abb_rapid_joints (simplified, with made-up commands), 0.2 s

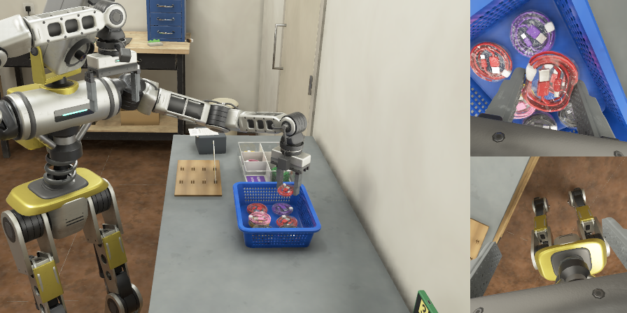R joints 140 11 -90 93 -40 97 -95, 278 22 419, 0 0 -100, 0 -100 0, 110. L joints 58 51 -37 64 -120 103 -85, 508 461 108, 0 0 -100, 100 8 0, 50. Torso joints 448. Base. Camera 1290 -627 805, -62 67 -41, 72 69 4
T_ROB_R: MoveAbsJ [140.0,11.1,-89.6,92.6,-40.2,96.7,-95.1], v10, fine, tool0;
T_ROB_R: g_MoveTo 110.0;
T_ROB_L: MoveAbsJ [57.6,50.9,-37.2,64.3,-120.2,103.2,-85.2], v10, fine, tool0;
T_ROB_L: g_MoveTo 49.8;
Set_torso [448.2];
Set_base [0.0,0.0,0.0];

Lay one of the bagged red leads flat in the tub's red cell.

T_ROB_L: MoveAbsJ [52.0,59.0,-34.5,69.3,-115.6,102.4,-87.3], v300, fine, tool0;
T_ROB_L: g_MoveTo 49.6;
Set_base [-0.2,0.0,0.0];
